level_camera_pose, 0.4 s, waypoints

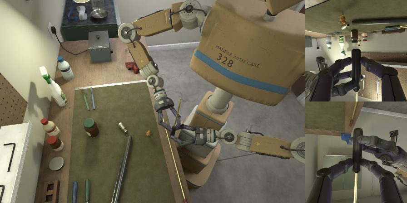R 124 706 365, 35 29 -89, 93 0 36, 11, tips 0 -13 145, 0 15 146. L 134 753 358, -96 26 15, -15 0 -99, 13, tips 0 15 145, 0 -14 146. Camera 918, 4 81 58, 100 -5 0
R531677341535529411593500536011t500500500i500500500 L534688339404526515485500401013t500500500i500500500

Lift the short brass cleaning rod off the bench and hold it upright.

R531677341535529411593500536018t500496500i500505500 L534688339404526515485500401000t500474486i500540474
